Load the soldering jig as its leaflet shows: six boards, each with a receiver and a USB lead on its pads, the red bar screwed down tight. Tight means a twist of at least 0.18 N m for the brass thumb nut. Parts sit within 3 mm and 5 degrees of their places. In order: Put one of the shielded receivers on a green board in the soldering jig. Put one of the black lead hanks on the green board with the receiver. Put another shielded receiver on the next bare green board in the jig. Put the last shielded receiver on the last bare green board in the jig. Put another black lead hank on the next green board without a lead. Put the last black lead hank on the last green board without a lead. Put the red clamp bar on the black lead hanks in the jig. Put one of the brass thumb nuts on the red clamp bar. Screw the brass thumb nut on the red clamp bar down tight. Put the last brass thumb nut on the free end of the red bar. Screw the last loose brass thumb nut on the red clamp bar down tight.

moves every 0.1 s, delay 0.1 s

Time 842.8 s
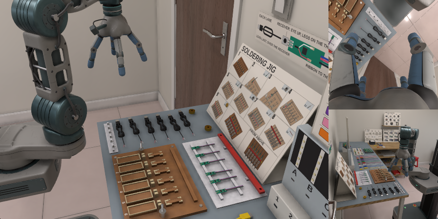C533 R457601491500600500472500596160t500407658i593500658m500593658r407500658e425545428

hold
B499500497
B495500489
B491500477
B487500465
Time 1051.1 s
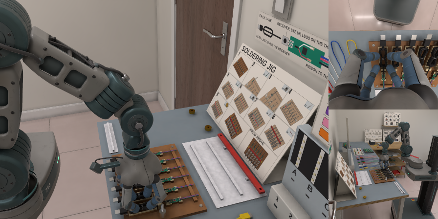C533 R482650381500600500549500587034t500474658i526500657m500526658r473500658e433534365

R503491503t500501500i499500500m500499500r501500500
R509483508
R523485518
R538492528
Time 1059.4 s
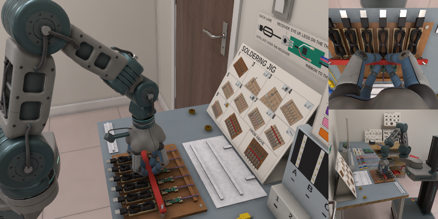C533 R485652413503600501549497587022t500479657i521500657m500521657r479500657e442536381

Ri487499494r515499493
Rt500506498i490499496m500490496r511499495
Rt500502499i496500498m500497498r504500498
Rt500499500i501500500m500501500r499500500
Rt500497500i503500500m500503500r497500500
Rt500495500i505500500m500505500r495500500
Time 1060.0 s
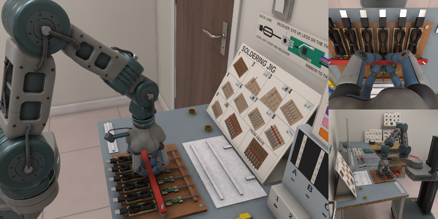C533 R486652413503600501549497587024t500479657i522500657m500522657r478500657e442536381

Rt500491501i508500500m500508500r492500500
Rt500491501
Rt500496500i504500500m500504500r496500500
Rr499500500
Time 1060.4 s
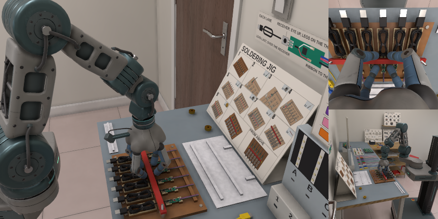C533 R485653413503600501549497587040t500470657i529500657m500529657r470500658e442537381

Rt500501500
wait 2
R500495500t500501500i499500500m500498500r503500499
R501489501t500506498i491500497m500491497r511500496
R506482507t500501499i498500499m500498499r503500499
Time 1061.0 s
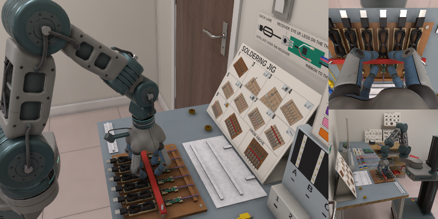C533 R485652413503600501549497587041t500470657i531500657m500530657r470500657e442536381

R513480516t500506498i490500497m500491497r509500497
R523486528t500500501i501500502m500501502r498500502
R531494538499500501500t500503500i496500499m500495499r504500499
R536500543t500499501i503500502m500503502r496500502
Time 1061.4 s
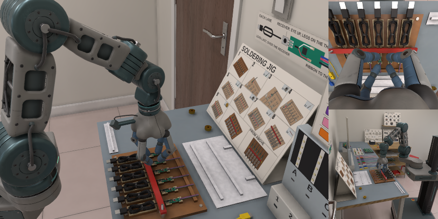C533 R491645419503600502549497587029t500475656i523500655m500523655r478500655e443536383

R537501544t500503499i495500498m500495498r505500498
R536500544500500500500t500498501i503500502m500503502r496500502e529520533
R536500544t500498501
R536500544500500500500
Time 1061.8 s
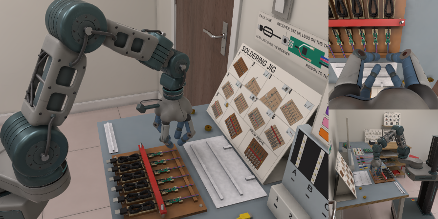C533 R507644438501600500549499587028t500476656i523500656m500522656r478500656e457543399

R537500545
R537500544m500501500
R536501543500500500500
R534502541
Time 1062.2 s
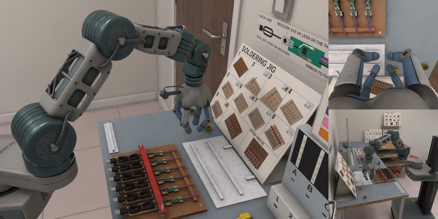C533 R522644457500600500549500587033t500473657i526500658m500526658r474500658e469554415

R531505538
R523512527
R515519517
R507519508501500499500
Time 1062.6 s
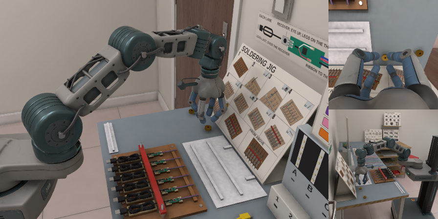C533 R535647472499600499548501587034t500473657i526500658m500526657r474500658e479568430

R503514503
R501507500
R500502499
hold
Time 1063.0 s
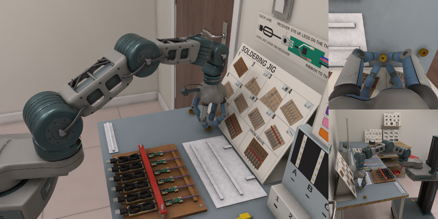C533 R537653474500600500549500587034t500473657i526500658m500526657r474500658e481572432

hold
R500508500
R500515499
R500515499
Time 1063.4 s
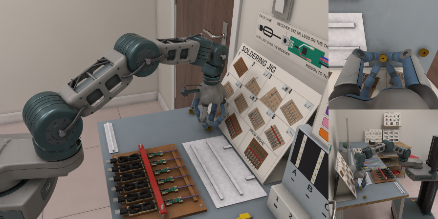C533 R537653474500600500548500587034t500473657i526500658m500526657r474500658e481572432

R500510499
R500506500
hold
hold
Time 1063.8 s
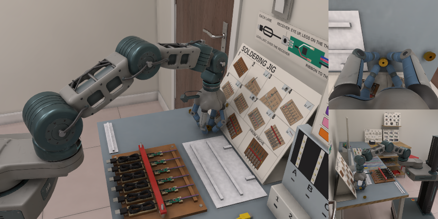C533 R537659474500600500548500587034t500473657i526500658m500526657r474500658e481574432

hold
Rt500504500i495500500m500495500r505500500
hold
Rt500505500i494500500m500495500r505500500
Rt500505500i494500500m500495500r505500500
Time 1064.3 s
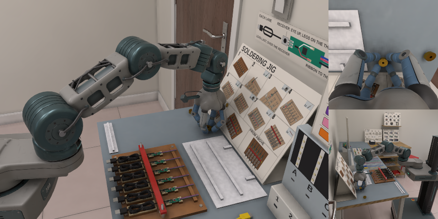C533 R537659474500600500548500587026t500477657i522500658m500522658r477500658e481574432

Rt500505500i494500500m500495500r505500500
Rt500501500i498500499m500498499r502500499
Rt500505497i489500495m500490495r511500495
Rt500511493i481500489m500481489r519500489
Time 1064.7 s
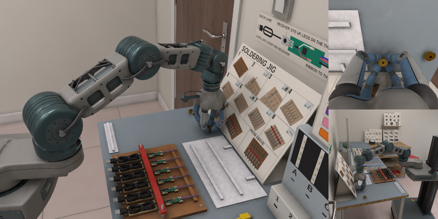C533 R537659474500600500548500587022t500479658i520500658m500521658r479500658e481574432

Rt500515492i475500485m500476486r525500486
Ri476500486
hold
Rr523500487
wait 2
R500493500
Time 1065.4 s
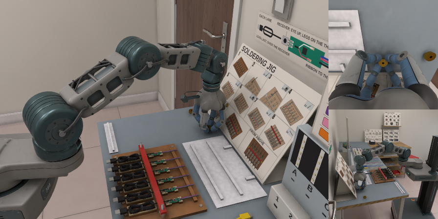C533 R537659474500600500548500587019t500481656i518500657m500519657r481500657e481574432

R500484500
R498473499
R495468497500498500500
R486472491500492500500
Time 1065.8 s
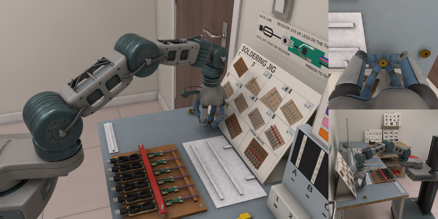C533 R537653474500600500548500587019t500481656i518500657m500519657r481500657e480571431

R476482485499485501500
R464491478499477501500e478472472
R454497473500472500500e473471465
R449499469500470500500
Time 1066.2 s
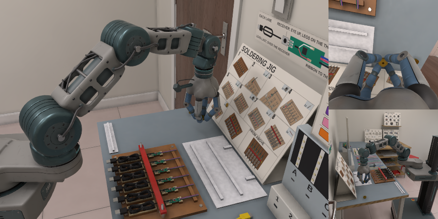C533 R527645468500600500529500596018t500481656i518500657m500519657r481500657e473560424

R447499469500469501500
R447500470500468501500
R447500469499469501500
R449500470499470501500
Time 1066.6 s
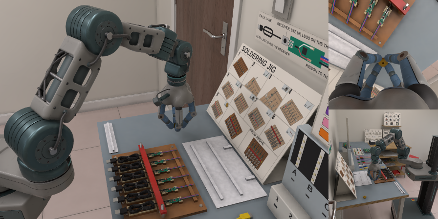C533 R505645455501600501484500599018t500481656i518500657m500519657r481500657e459548408

R452501472499471501500
R459500476500475501500
R468500481500481501500
R479500488499487501500
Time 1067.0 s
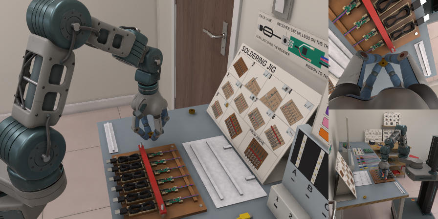C533 R484645443501600501445500583018t500481656i518500657m500519657r481500657e446540396

R487500493499492501500
R494500497
hold
hold
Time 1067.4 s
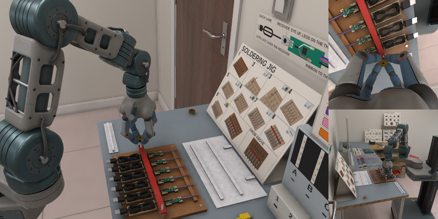C533 R478645439501600500434500575018t500481656i518500657m500519657r481500657e442538392

hold
R500500500500488501500
R500501500500474500500
R500501500500464500500
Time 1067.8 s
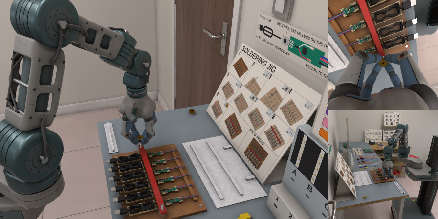C533 R478645440500600500429500571018t500481656i518500657m500519657r481500657e442538392

R500501500500460500500
R500502500500466500500
R500504500500477499500
R500506500500489499500
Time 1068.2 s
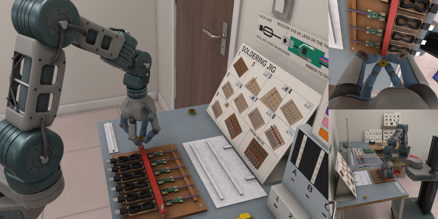C533 R478646440500600500403500525018t500481656i518500657m500519657r481500657e443538393

R500508499t500512494r524500486
R500508500
R500507500500500500500
R500504500
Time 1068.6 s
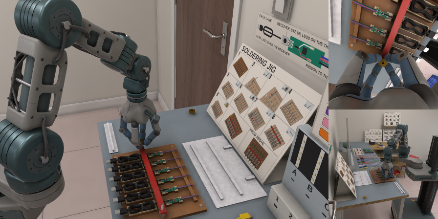C533 R478649440501600500401501516018t500481656i518500657m500519657r481500657e443539394

hold
hold
R500500500500524500500
R500500500501549500500
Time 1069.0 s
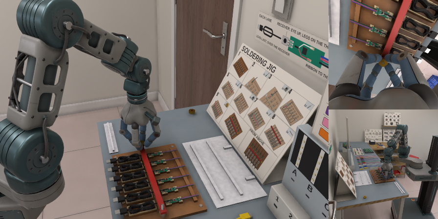C533 R478650439500600500401500516018t500481656i518500657m500519657r481500657e444539395

R500500500500559500500e499502498
R500500500500560500500
R500500500500560500500
R500500500500559500500
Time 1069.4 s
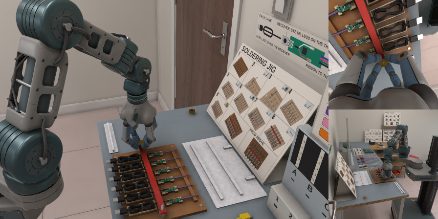C533 R478650439501600500442500581018t500481656i518500657m500519657r481500657e444540394

R500500500500559500500
R500500500500560500500
R500500500500560500500
R500500500500559500500
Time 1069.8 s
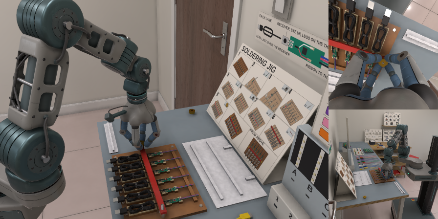C533 R478650440501600500525500597018t500481656i518500657m500519657r481500657e444539395

R500500500500559500500
R500500499500560500500
R500500499501560500500e500502497
R500500499501559500500
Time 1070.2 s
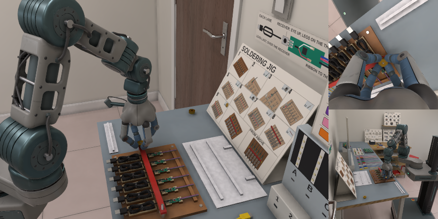C533 R478650440500600499591500542018t500481656i518500657m500519657r481500657e444539396

R499500499500559500500
R499500500500560501500
R499499500500560501500
R499499499500559500500
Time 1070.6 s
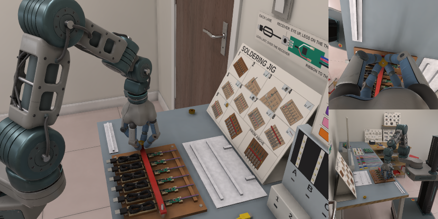C533 R478650440500600500590500456018t500481656i518500657m500519657r481500657e444539395

R499500500500559500500
R499500500500556500500
R499499500500535500500
R499499500500513500500
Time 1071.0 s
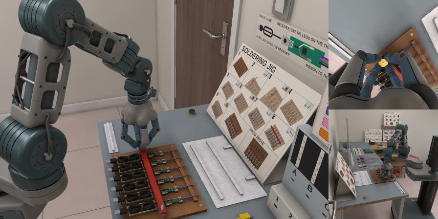C533 R478650440500600500525500403018t500481656i518500657m500519657r481500657e445538396

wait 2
Rt500509496i481500490m500483491r518500490
Rt500503499i494500497m500494497r506500497
Rt500499500i501500500m500501500r499500500
R499500500t500497500i503500500m500503500r497500500
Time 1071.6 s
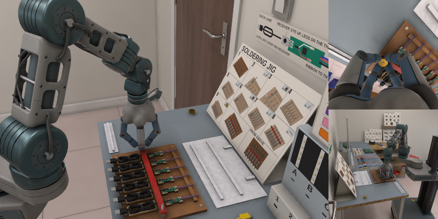C533 R478650440500600500514500401020t500480657i519500658m500519657r480500657e445538396

Rt500495500i504500500m500504500r495500500
Rr496500500
Rt500499500
Rt500499500i503500500m500502500r498500500
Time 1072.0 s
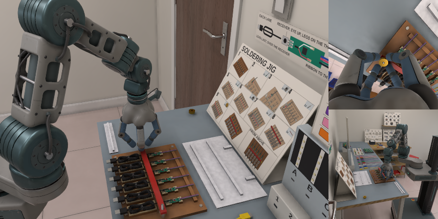C533 R478650440500600500514500401029t500476657i523500658m500523657r476500657e445538396

R500500500500496500500m500502500
R500500500500477500500t500498501m500502500
R500499500500455500500r499500500
R500499500500444500500e499504497
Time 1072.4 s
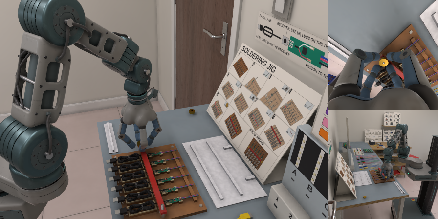C533 R478650440500600500537500407032t500474657i526500658m500525657r474500657e445538396

R500500500500442500500
R500500499500443500500
R501500500500443500500m500501500
R500500500500442500500
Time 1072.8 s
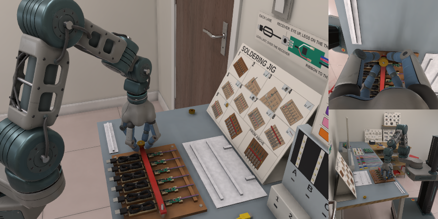C533 R478650440500600500594500466033t500474658i526500658m500526657r474500657e444539395

R500500500500442500500
R500500501500442500500
R500500500500443500500
R500500500500443500500
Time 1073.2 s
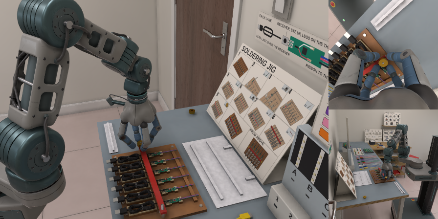C533 R478650440500600500587500549034t500474658i526500658m500527657r474500657e444539395

R500500500500442500500
R500500500500442500500
R500499500500443500500
R500499500500443500500
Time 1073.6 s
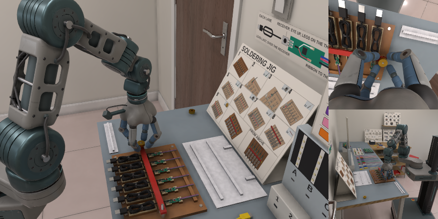C533 R478650440500600500520500598034t500474658i526500658m500527657r474500657e444539395

R500500500500442499500
R500500500500442499500e498503497
R500500499500442500500
R500500499500443500500
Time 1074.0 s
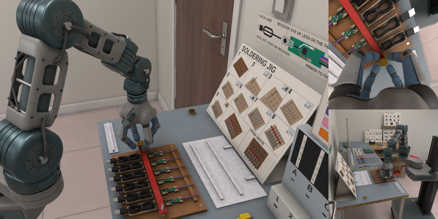C533 R478650440500600500439500579034t500474658i526500658m500527657r474500657e444539394

R500500500500443500500
R500500500500442499500
R500499500500446499500
R500500500500466500500
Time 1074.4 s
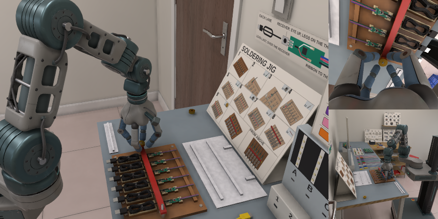C533 R478650439500600501400500506034t500474658i526500658m500527657r474500657e444540394

R500500500500488500500
hold
hold
Rt500505500i494500500m500496500r505500500
